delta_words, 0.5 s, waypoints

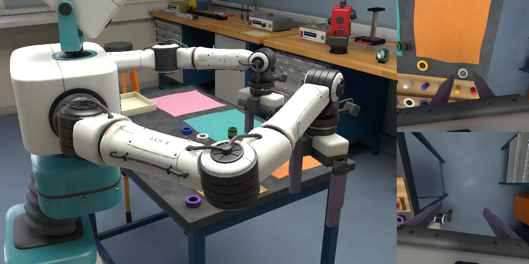R 232 513 829, 0 100 0, 35 0 -94, 128. L 169 564 1233, -1 100 -1, 73 0 -68, 58. Base. Camera 628, -1 39 92, 100 2 0

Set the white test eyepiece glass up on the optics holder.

R right 0 L down 56 tipaway 0 B500500500
